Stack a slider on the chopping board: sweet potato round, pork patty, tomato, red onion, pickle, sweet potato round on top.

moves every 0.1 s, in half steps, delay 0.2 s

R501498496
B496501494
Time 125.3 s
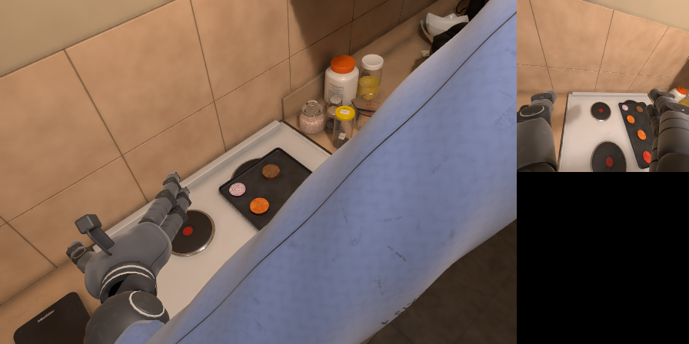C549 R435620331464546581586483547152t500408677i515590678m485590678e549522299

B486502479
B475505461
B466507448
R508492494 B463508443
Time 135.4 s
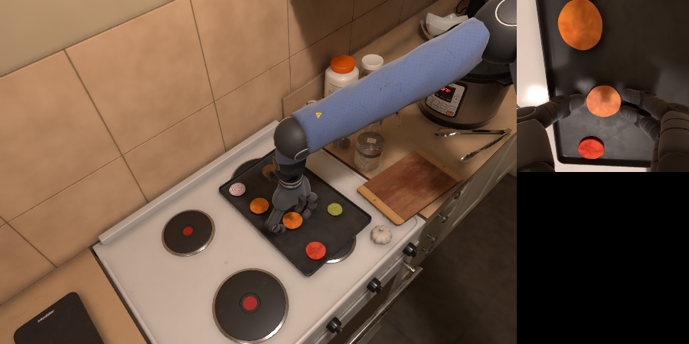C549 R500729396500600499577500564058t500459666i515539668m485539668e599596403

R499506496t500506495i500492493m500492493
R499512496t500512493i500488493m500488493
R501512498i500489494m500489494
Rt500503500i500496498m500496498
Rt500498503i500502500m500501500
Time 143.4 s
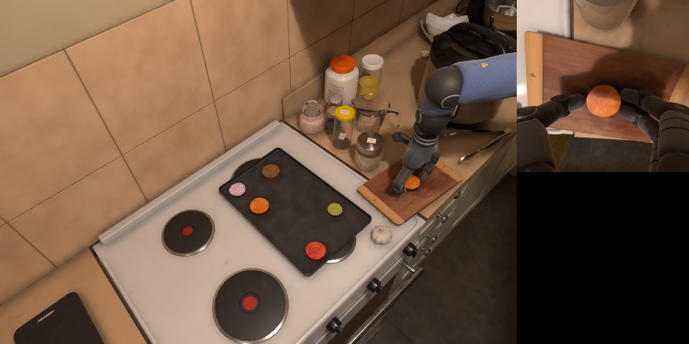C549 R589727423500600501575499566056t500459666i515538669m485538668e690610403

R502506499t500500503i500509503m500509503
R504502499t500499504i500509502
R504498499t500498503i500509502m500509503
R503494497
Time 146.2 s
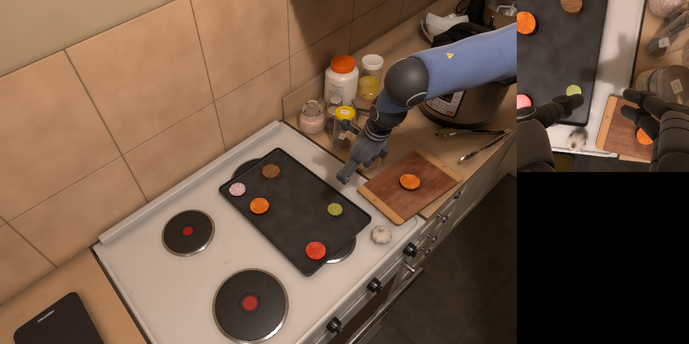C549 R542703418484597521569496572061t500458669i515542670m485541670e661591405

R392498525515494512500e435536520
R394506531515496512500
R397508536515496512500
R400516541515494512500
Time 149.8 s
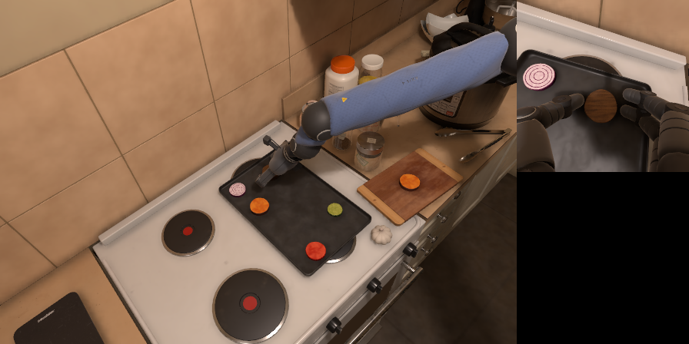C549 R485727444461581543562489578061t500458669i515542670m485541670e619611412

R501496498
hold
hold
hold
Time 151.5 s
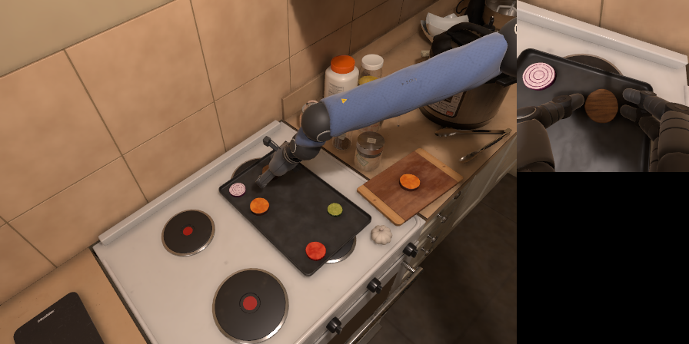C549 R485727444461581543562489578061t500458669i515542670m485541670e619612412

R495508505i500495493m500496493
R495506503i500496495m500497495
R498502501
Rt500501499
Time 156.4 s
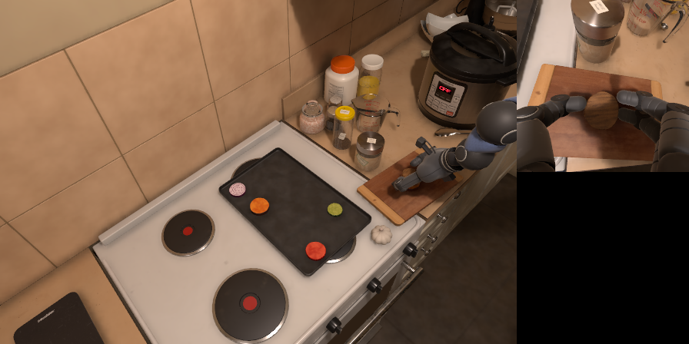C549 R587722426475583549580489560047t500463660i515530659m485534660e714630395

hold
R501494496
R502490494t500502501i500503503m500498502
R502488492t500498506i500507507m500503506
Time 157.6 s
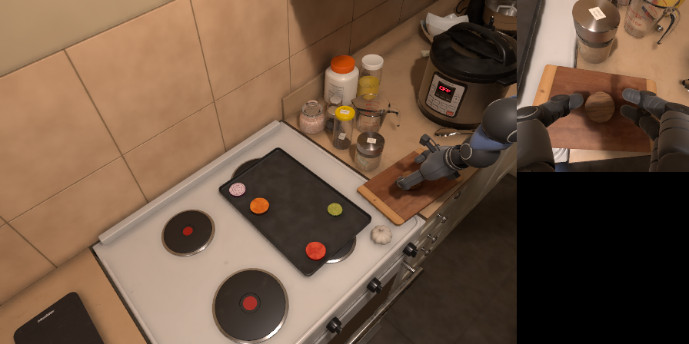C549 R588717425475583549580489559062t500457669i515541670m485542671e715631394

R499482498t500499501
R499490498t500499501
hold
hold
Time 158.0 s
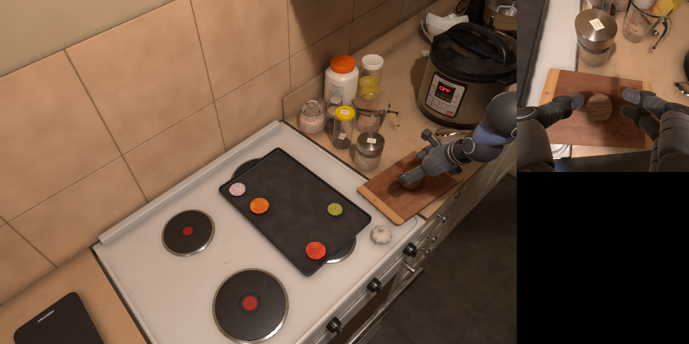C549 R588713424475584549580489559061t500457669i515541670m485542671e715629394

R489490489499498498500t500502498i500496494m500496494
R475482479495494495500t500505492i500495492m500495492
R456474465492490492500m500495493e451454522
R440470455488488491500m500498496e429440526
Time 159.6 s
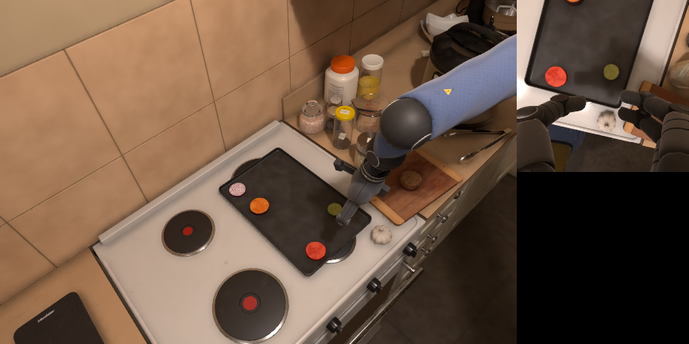C549 R537706388488598518558492581051t500463661i515536662m485536662e647591407

R426546445486488490500e394524500
R433556451486488490500e402532501
R448556461488488492500
R464554472491490494500
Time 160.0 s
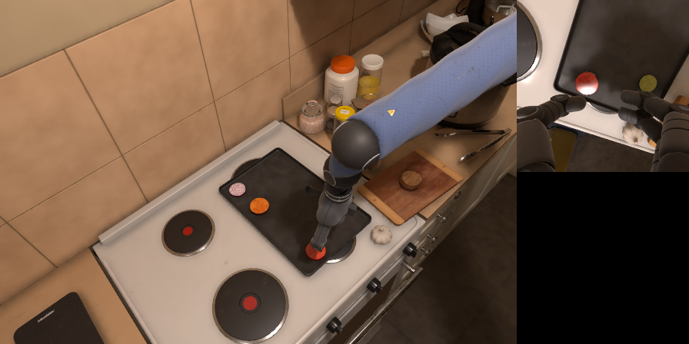C549 R521715376496600507550496586051t500463661i515536662m485536662e622591406

R481542485495494497500
R494530492
R499512498
R501502496
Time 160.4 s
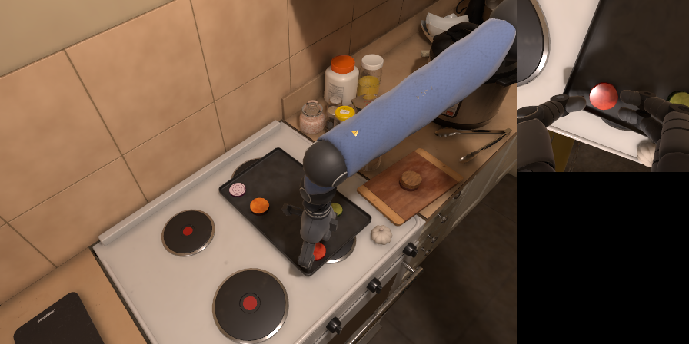C549 R514726372500600501545499589051t500463661i515536662m485536662e608597406

hold
hold
R501498498
R502500501
R502504501
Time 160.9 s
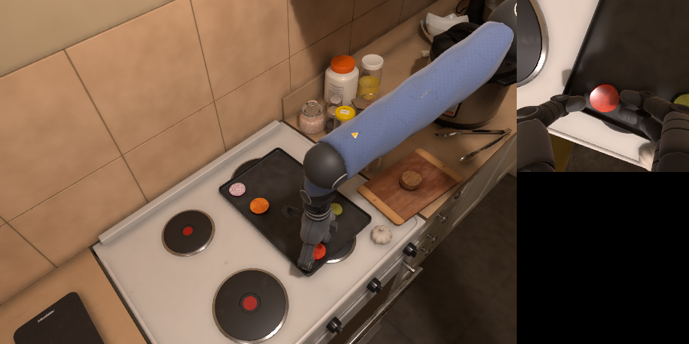C549 R514727371500600501545499589051t500463661i515536662m485536662e608598406

R502504501
R501506498
R501506498
R499506496
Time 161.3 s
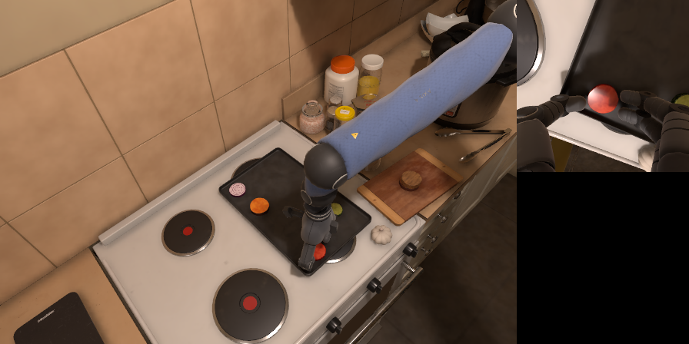C549 R515728372500600501545500589051t500463661i515536662m485536662e608599406

R499506496
R501506496
R501506498
R501504498
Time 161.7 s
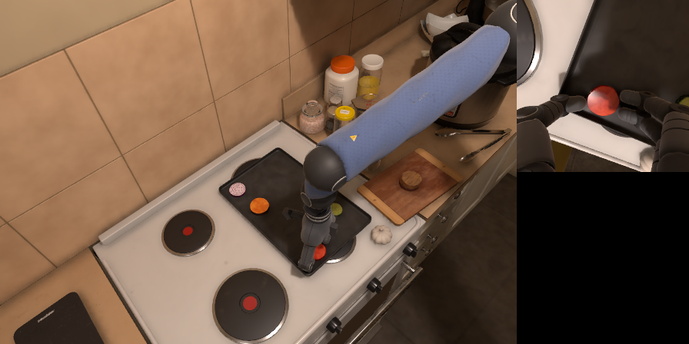C549 R515730372500600501545499589051t500463661i515536662m485536662e607600407

R499504498
R499502496
R501498498
hold
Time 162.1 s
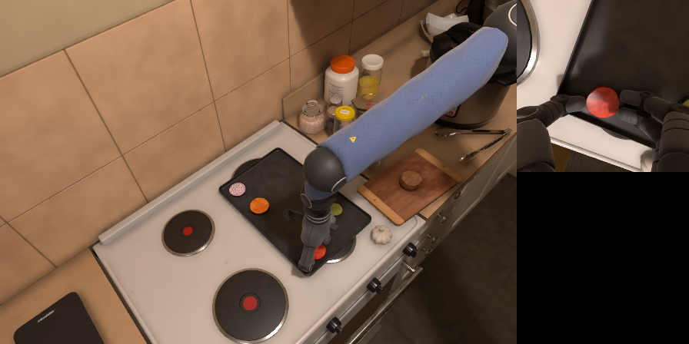C549 R515731372500600501545499589050t500463660i515536662m485536661e607601407

R501498496
hold
hold
hold
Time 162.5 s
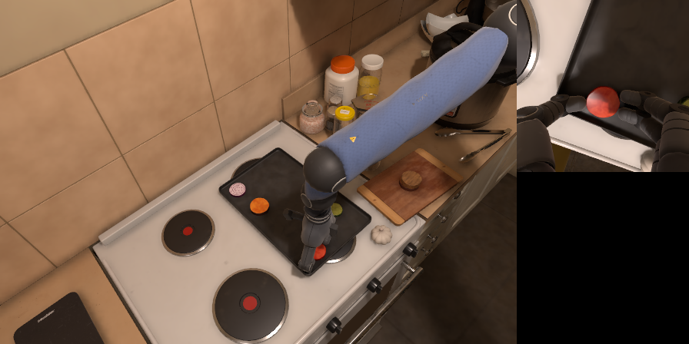C549 R515731372500600501545499589050t500463660i515536662m485536661e607601407

hold
R499496498t500501500
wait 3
Rt500508498i500492498m500491498
R501498496t500512498i500488498m500488498
Rm500489499
Rt500502499i500494499m500499499
R501500498t500503498i500498499m500498499
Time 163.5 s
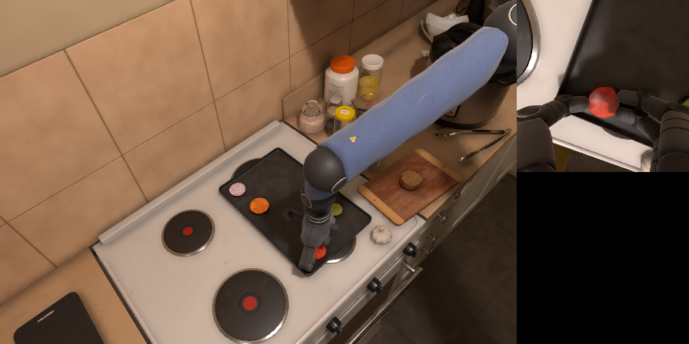C549 R515731372500600501545500589039t500469660i515530661m485530661e607601407

Rt500505497i500497498m500497498
hold
hold
Rm500496499
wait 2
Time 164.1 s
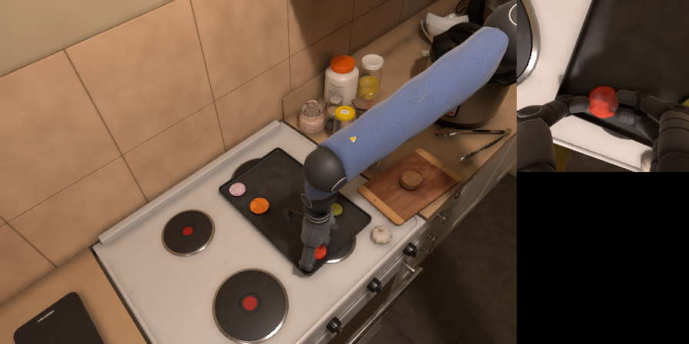C549 R515731372500600501545499589038t500469659i515529660m485530660e607601407

hold
R499494498
R499490498t500504499i500498499m500497499
R501482496
R501474496
R504466499
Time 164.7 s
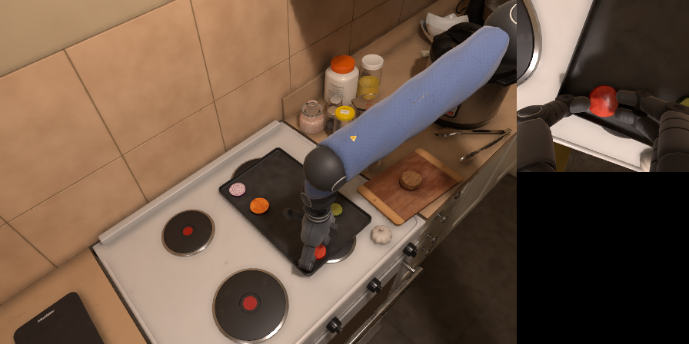C549 R515730372500600501545500589037t500470659i515529660m485530660e607601407

R505464503m500498499
R507470504
R508478502
R506488502
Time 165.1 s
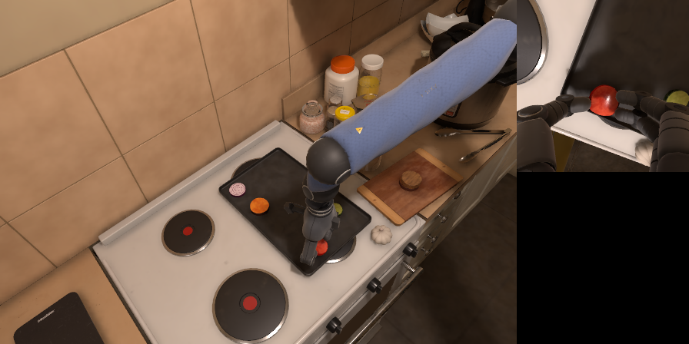C549 R516724373500600501545500589037t500470659i515529660m485530660e610598406

Rt500502499i500499500
R499496498
hold
R501496498
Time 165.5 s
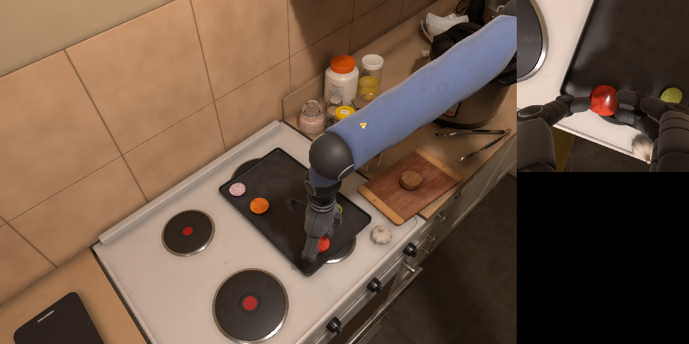C549 R517722373500600501545500589037t500470659i515529660m485530660e612597406

R511490505500502500500
R525482515500506500500
R544472528500512500500e560492508
R562466540500516500500e579490507
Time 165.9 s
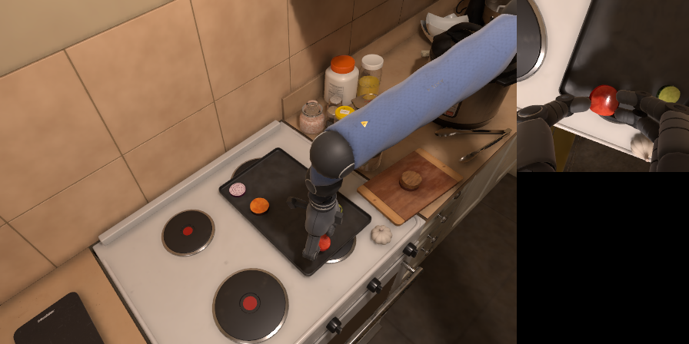C549 R518721374500600501546500589037t500470659i515529660m485530660e613596406

R574464549500518500500e595496509
R580466555498518499500e604502507
R586470558499518498500e604504505
R588474559501518498500e603508501
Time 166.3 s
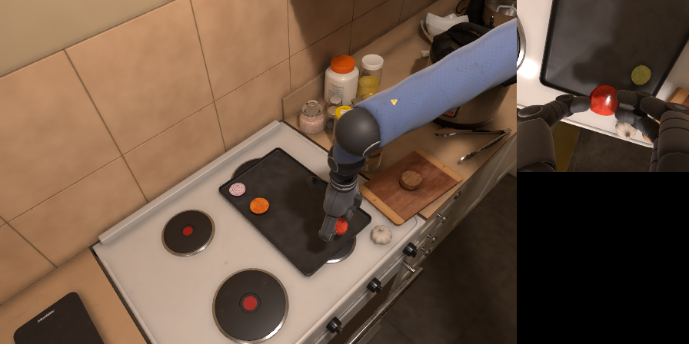C549 R531715384499600500556500583037t500470659i515529660m485530660e629594408

R586478558501516498500e601514500
R588482559501516498500e600520498
R588486559501518498500e597522495
R590490559501518498500e593526492
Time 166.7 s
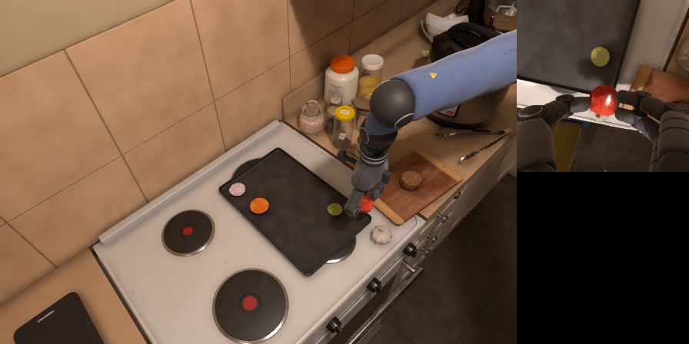C549 R550710396499600499566501575037t500470659i515529660m485530660e652596408

R587496561501518498500e590528489
R587498561502518499500e586532488
R582506555502518499500e578536488
R577510552501516498500e567536489
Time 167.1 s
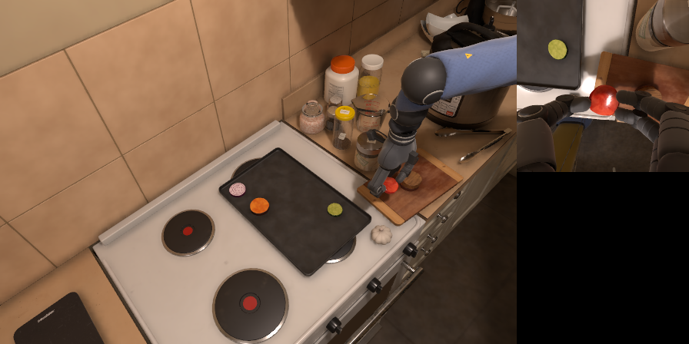C549 R568709409499600499575501566037t500470659i515529660m485530660e673601406

R565518544501516498500e554536492
R552524537501516498500e543530493
R537530523502516499500e526528497
R523530515502514499500
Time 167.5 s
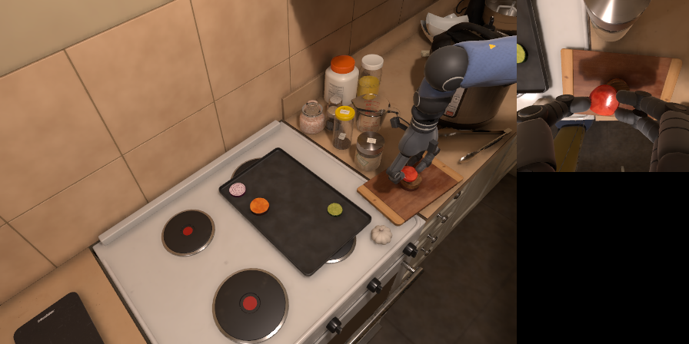C549 R584712420499600499583501556037t500470659i515529660m485530660e688608403

R511524505
R504518501501504498500
R501508498
hold
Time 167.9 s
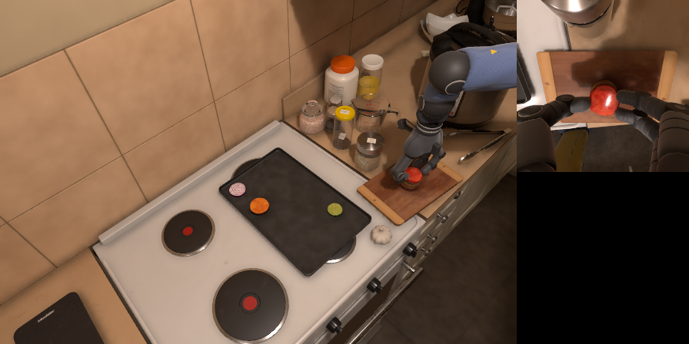C549 R588719423500600499587501550037t500470659i515529660m485530660e692612403

R501496496
hold
hold
Rt500499500i500501500m500500501
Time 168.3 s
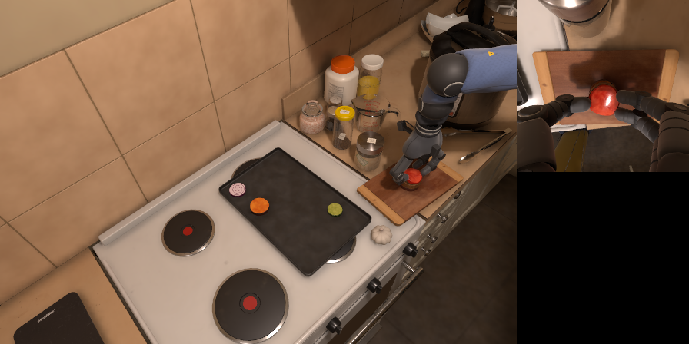C549 R589720423500600499587500549037t500470659i515529660m485530660e692613403

Rt500495502i500505502m500504502
Rt500493502i500507503m500506503
hold
Rt500496501
hold
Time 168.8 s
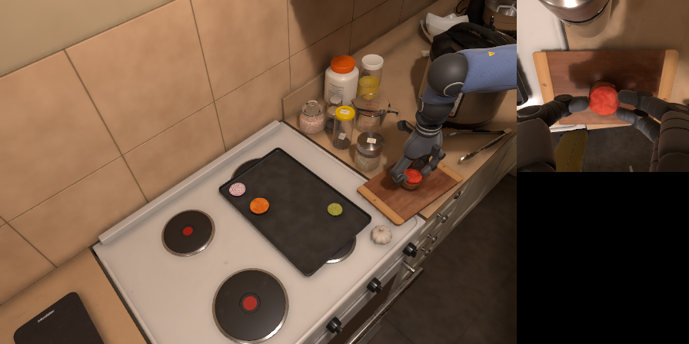C549 R588720423500600499587500549044t500466660i515533662m485533662e692613403

Ri500501500m500501500
R499494498
R499492498
R501490496
R501490496
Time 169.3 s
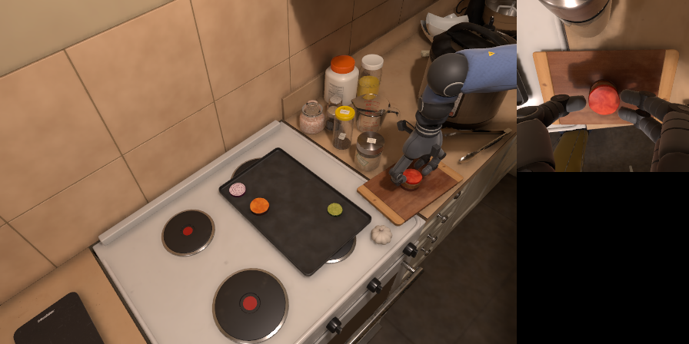C549 R588719423500600499587500549051t500462662i515536663m485536663e692613403

R501488496
R499480498
R499472498
R499468498
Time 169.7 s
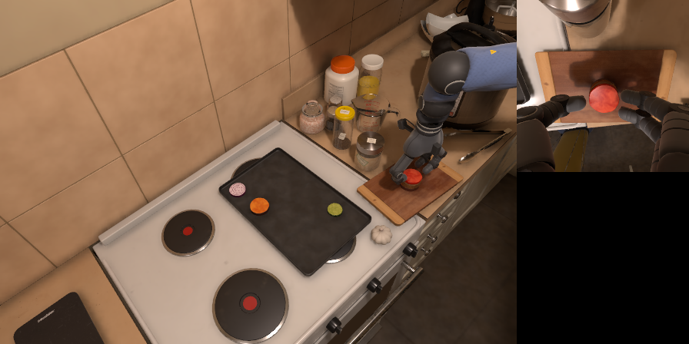C549 R589718423500600499587500549052t500462661i515536663m485536663e692612403

R501468496
R501474496
R499482498
R499490498
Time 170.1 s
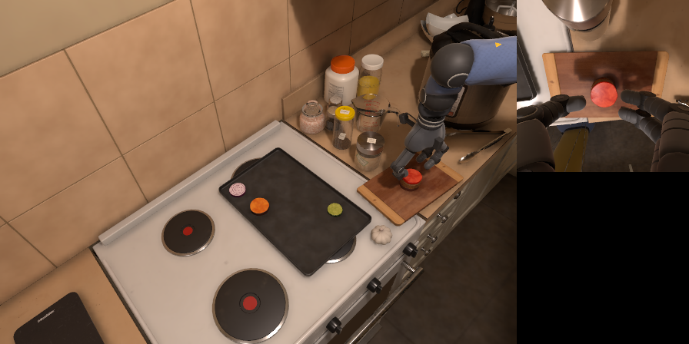C549 R588712423500600499587500549052t500462661i515536663m485536663e692611402

hold
hold
R484490498502498501500t500498503i500504506m500504506
R467480499t500496508i500504507m500504507e467478506
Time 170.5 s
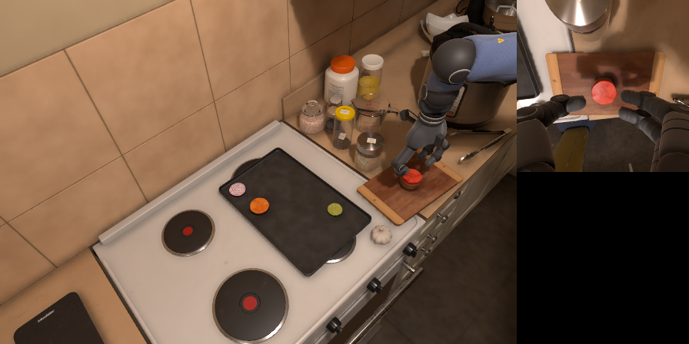C549 R588710423500600499587500549052t500462661i515536663m485536663e692610402

R440472500502496499500t500496507i500505507m500504507e436448508
R418466503502494499500i500502503m500502503e414428506
R403464505503494497500t500498501
R397466505502494499500t500499500
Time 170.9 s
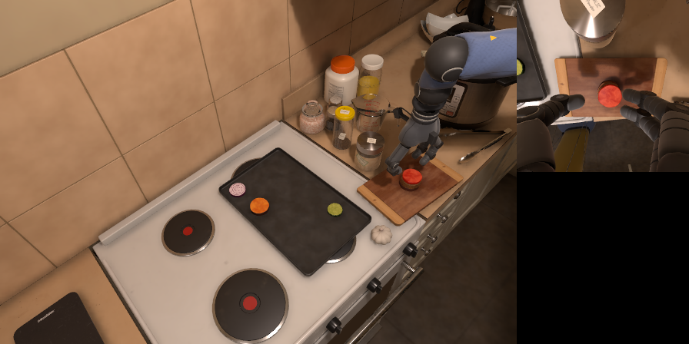C549 R582707424500600500586500550060t500459668i515541670m485541670e685604403

R393472506502494499500t500500499
R390474508502494499500t500500501e386470507
R388480507502494499500e384472502
R389484505502494499500e386480500
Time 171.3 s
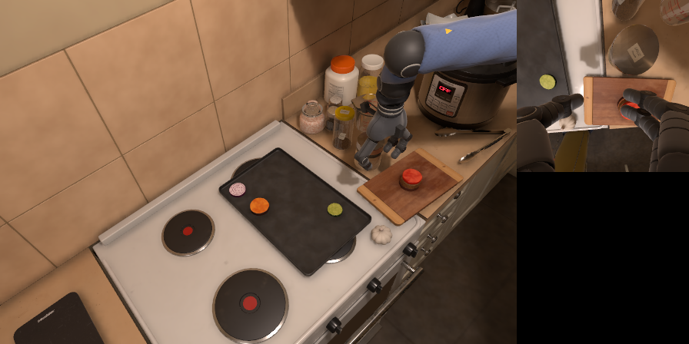C549 R561701426503600502584497554062t500457669i515542671m485542671e663593405

R389488505502494499500e387488498
R389490505502494501500e385494496
R389498505504494499500t500500499e384500491
R388500507504494499500e381504487
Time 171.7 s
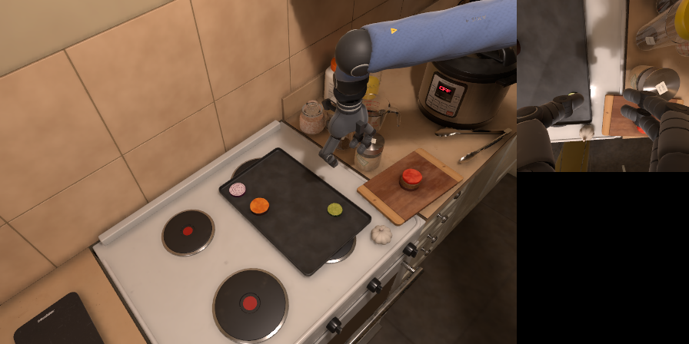C549 R537698428505600503581495558062t500457670i515542671m485542671e637587405

R389506505e380512484
R389510505504496499500
R391518506504494499500
R393522506504494499500
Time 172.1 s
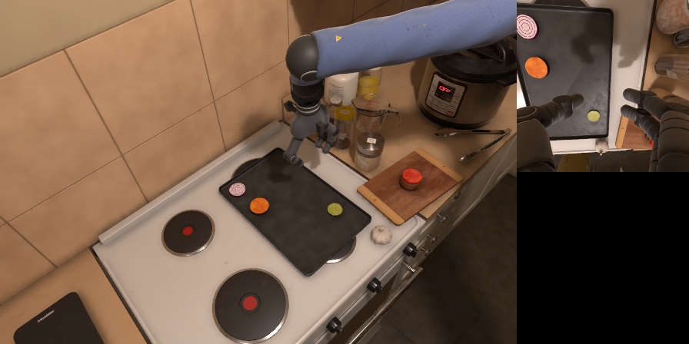C549 R513699430506600504579493561062t500457669i515542671m485542671e612586402

R395528507504494499500
R397536507504494499500
R401546506504494499500
R410554505504494499500
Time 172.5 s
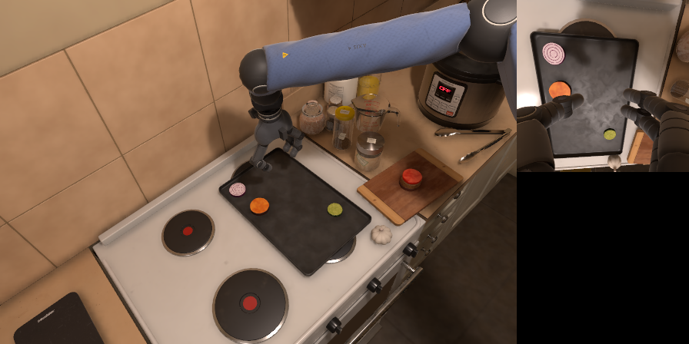C549 R491704433508600506576490564062t500457669i515542671m485542671e587591396

R429558503504494499500
R449556503
R473546501
R490532499501498502500
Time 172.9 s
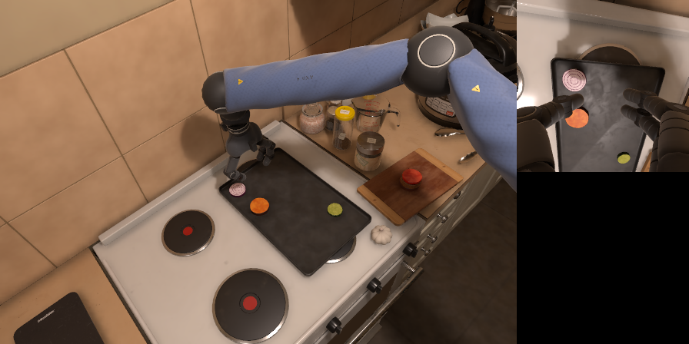C549 R472715434509599507573488567062t500457669i515542671m485542671e564602389

R500514500
hold
R501498496502500501500
R499498496
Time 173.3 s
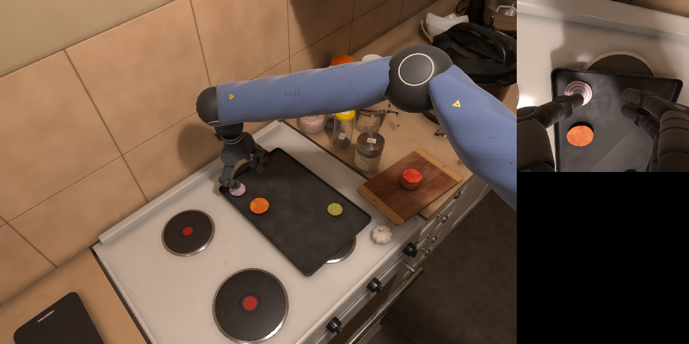C549 R468723435509599508573488568062t500457669i515542671m485542671e560608388

hold
R501498496
R501502496
R501502496
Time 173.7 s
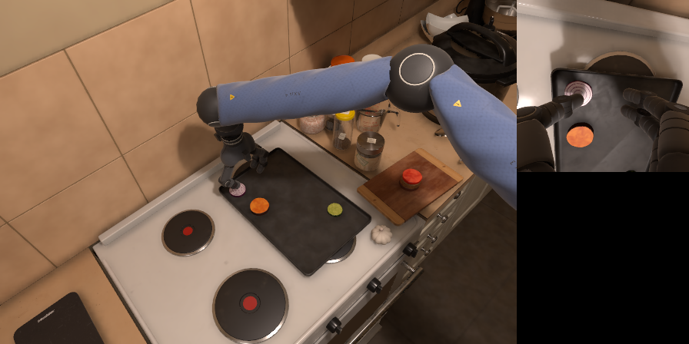C549 R467723435508599509573488568062t500457669i515542671m485542671e560608388

R501502498
R501502498
R501504496
R501504496
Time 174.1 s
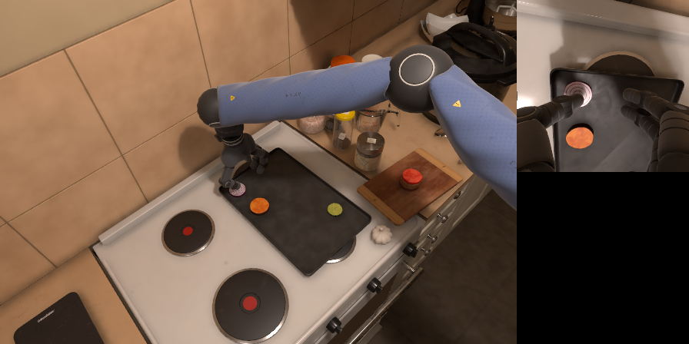C549 R468724435508599509573488568062t500457669i515542671m485542671e560608388

R501502496
R501502496
R501502496
R501504498
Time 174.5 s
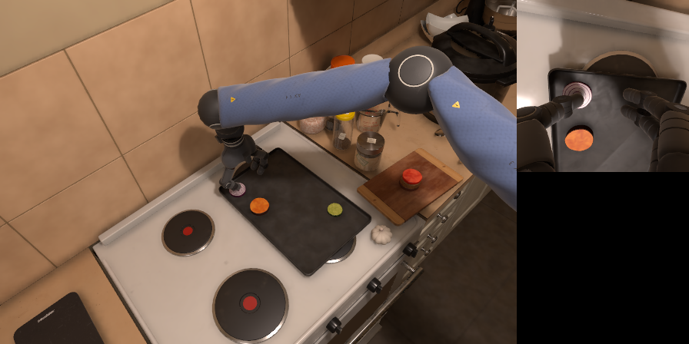C549 R468725435508599509573488568062t500457669i515542671m485542671e560609388

R501504498
R501496496t500499501
hold
hold
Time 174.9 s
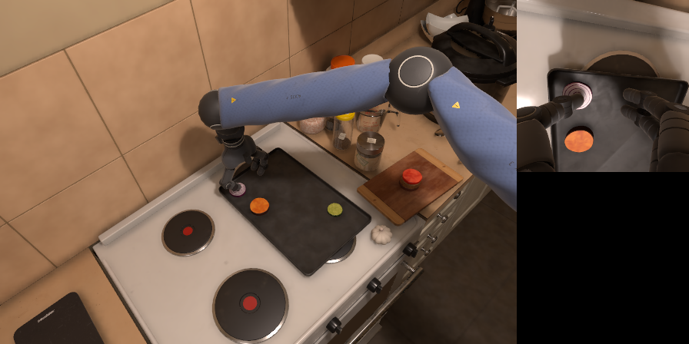C549 R468725435508599508573488568062t500457669i515542671m485542671e560609388

hold
hold
hold
hold
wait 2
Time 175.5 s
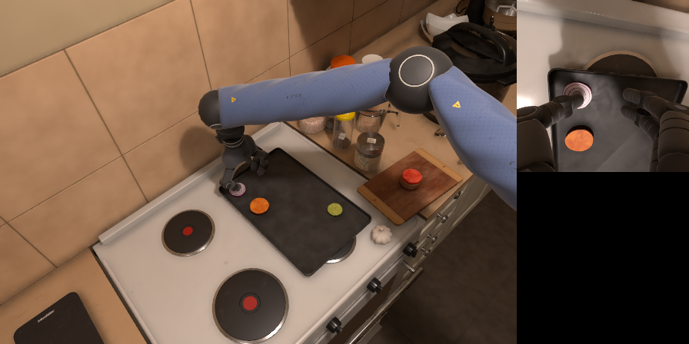C549 R468725435508599508573488568062t500457670i515542671m485542671e560609388

R501498498
R504498501
R508498502t500499500
R513500506
R517500507
R518498509
R520498510
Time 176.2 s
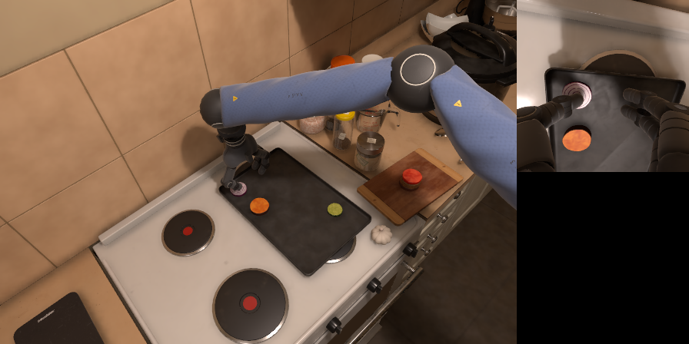C549 R469725436508599508573488568063t500456670i515542671m485542671e561609389

R520498512
R518498509
R516498509
R515498506
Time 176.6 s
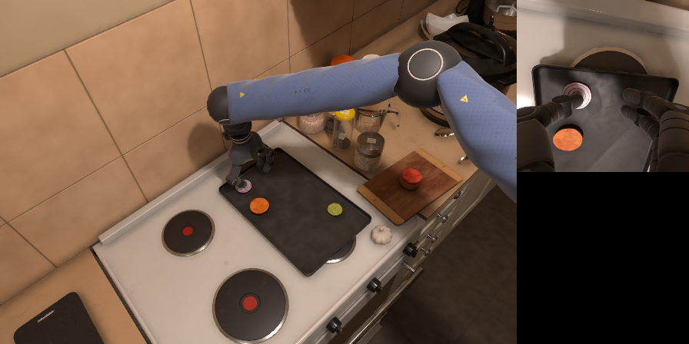C549 R473725438508599508573488568063t500456670i515542671m485542671e565608391

R511498505t500501500
R506498502
R502498499
Rt500501500
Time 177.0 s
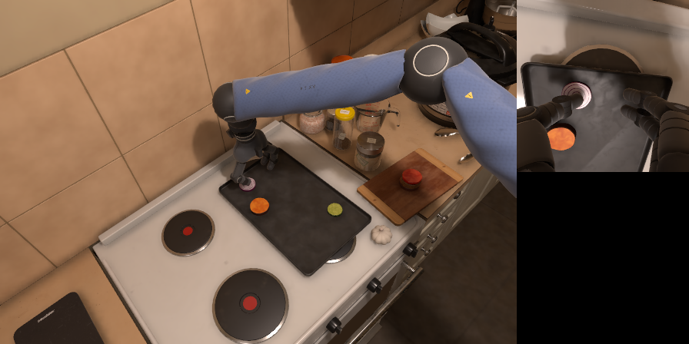C549 R476725440508599508573488568063t500456669i515542671m485542671e567608393

hold
Rt500501500
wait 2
R491494489497496503500t500504495i500495492m500495492
R481490478492494506500t500505492
